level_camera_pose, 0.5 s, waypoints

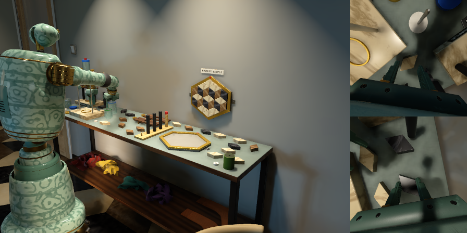R -497 522 1956, -21 96 18, 66 0 76, 38. L -625 493 1946, 0 100 0, 3 0 100, 48. Base. Camera 1305, 0 29 96, 100 0 0
R376631739479596518566500576038 L344623736500600500503500600048 B500500500

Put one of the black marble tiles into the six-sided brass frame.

R376625739480596519569500573029 L344623737500600500503500600047
